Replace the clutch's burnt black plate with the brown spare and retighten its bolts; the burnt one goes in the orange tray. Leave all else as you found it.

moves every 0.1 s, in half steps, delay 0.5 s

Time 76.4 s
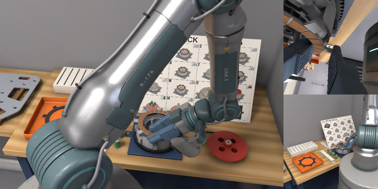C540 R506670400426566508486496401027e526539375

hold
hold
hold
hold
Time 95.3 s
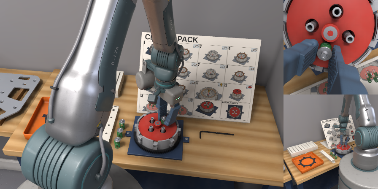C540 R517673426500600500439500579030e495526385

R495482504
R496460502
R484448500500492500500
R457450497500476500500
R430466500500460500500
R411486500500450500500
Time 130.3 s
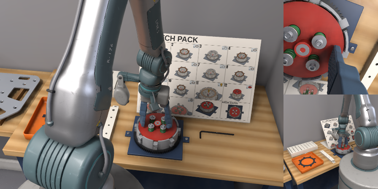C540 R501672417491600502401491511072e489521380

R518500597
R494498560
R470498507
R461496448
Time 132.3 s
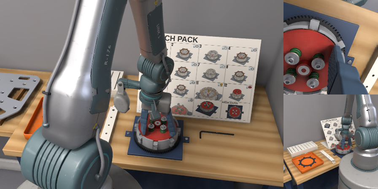C540 R502672411491600501401491513076e490520377

R518500579502500501500
R521500604
R518498597
R494498557
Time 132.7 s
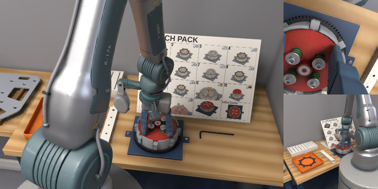C540 R503672411492600501401492513066e491520377

R469498505
R461496448
R475494414
R477494390
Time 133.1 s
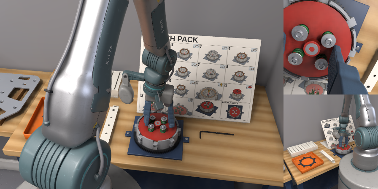C540 R505672423490599500401490513066e492524383

R480494399
R503496437
R528496489497504498504
R533500546498500499510
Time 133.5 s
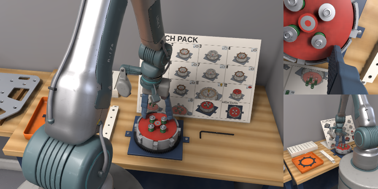C540 R502672428491600502401491512072e489524385

R523502582
R519500603
R517500599501500498494
R493498559
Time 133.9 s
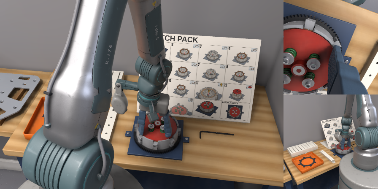C540 R501672410491600503401490512066e490520377

R470498507
R461496448
R473496413
R476494385
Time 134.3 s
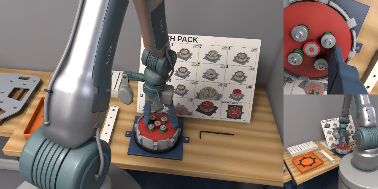C540 R505672423490600501401490512076e491524383

R480496394
R504498435496506500500
R525502485496506500505
R533504546
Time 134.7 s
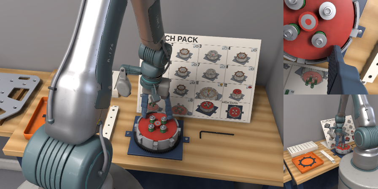C540 R502672429491600502401491511072e489524385

R523500582
R520498606
R518498602
R494498564
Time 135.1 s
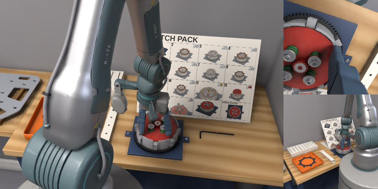C540 R501671410492600503401492511066e489519376

R469496512
R463498449
R474496412502500501500
R475496382
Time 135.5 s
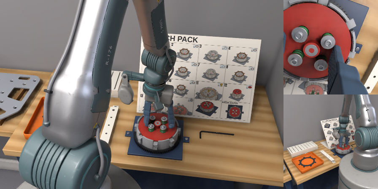C540 R505672423490600500401490513066e491524383

R477496390
R502496431
R526498481495506501504
R532500543
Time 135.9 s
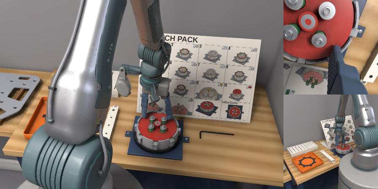C540 R502672429492600502401492511072e489524385

R524502584
R523500610
R518500605
R495498567
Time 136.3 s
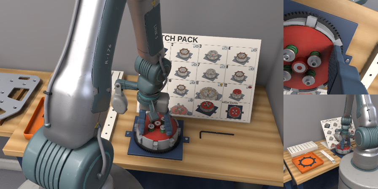C540 R501672410491600503401491511067e490520377

R470498515
R462496451
R474494412
R477494381499504502500
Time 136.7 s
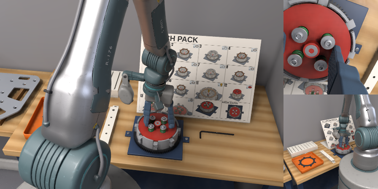C540 R505672422490599499401490513066e492524384

R477490390
R493494430
R512498479
R515500502
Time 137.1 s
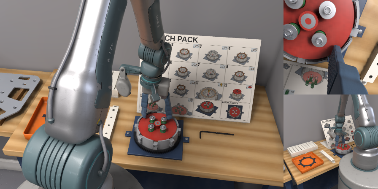C540 R502672429492600502401491511071e489524385

hold
hold
hold
R498474499
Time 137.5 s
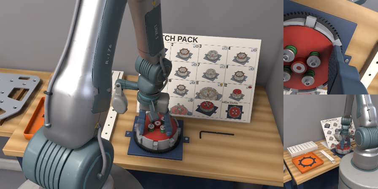C540 R501672410491600503401490510068e490520377

R498446499
R501418491
R504406481499500497524
R517408457499500495500
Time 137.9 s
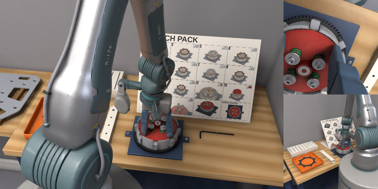C540 R502672411491600501401491512066e491520378

R527418432497500489500
R528434426497502489500
R524450437497502489500
R513474463
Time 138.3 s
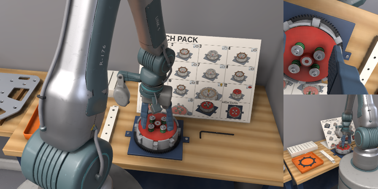C540 R502662410491600502401491513066e486515369

R504490486
hold
hold
hold
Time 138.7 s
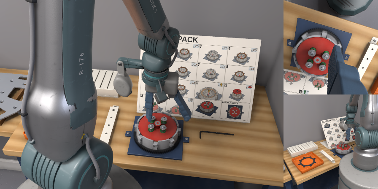C540 R507645399497600501401497513090e476507347

hold
hold
R498498496
hold
